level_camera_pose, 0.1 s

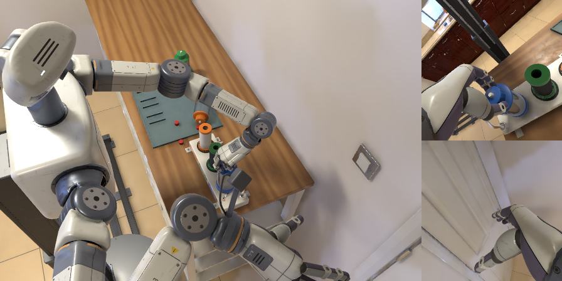R 184 603 217, 81 48 33, 43 -12 -90, 96, tips 15 -12 123, 21 106 124, 4 106 125, -13 107 122, -28 104 102. L 66 1084 688, -1 100 -1, 94 1 34, 36, tips 29 -21 124, 23 -73 126, 4 -70 125, -10 -43 56, -22 -42 51. Base. Camera 1269, 1 81 59, 100 -1 0
R546651304581548533543488410096t500500500i500500500m500500500r500500500l500500500 L517771422499600499594501534036t500500500i500500500m500500500r500500500l500500500 B500500500

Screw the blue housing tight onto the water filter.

R546651305 L517771422500600500594500533051t492508500i500494500m501491500r500501502l501500500
